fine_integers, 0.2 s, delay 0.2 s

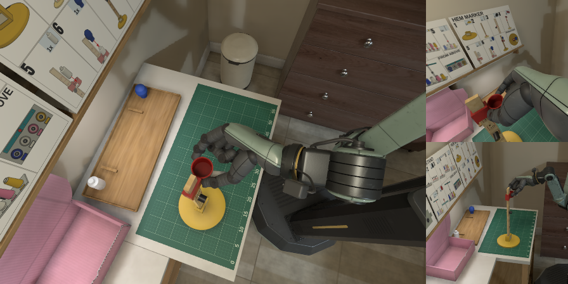R 131 493 346, -2 79 -61, 100 2 0, 23, tips 20 28 149, 20 85 150, 8 54 76, -14 52 67. Base. Camera 10 513 810, 33 -11 -94, -35 -94 -1
13135,49345,34586,-16511,-16969,-8142,2274,2003,2754,14865,2024,8463,14992,797,5413,7573,-1366,5182,6717,0,0,0

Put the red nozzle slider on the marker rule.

13101,49276,28263,-16498,-16958,-8145,779,2191,4571,14458,2210,6735,14581,800,5390,7567,-1363,5118,6760,1,-1,-3
